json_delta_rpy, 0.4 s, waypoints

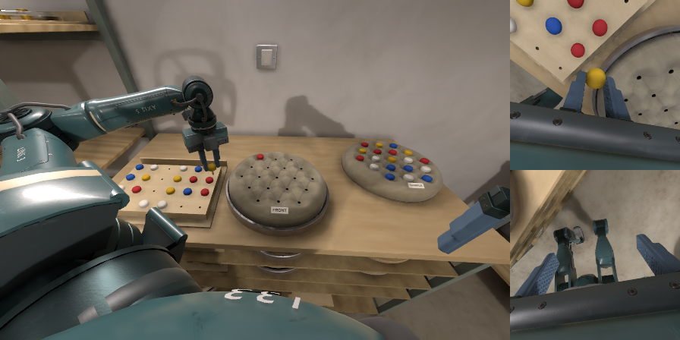R 323 -141 272, 0 0 -100, 0 -100 0, 110. L 347 401 151, -1 0 -100, 92 -39 -1, 26. Base. Head 36 40. Camera 98 51 474, 62 45 -64, 59 -80 0

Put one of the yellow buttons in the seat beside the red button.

{"right": {"position": {"x": 0.1, "y": 0.0, "z": 0.0}}, "left": {"position": {"x": 132.4, "y": -40.7, "z": -4.7}, "rotation": {"roll": 0.0, "pitch": -0.5, "yaw": 0.0}, "grip": 0.00}}
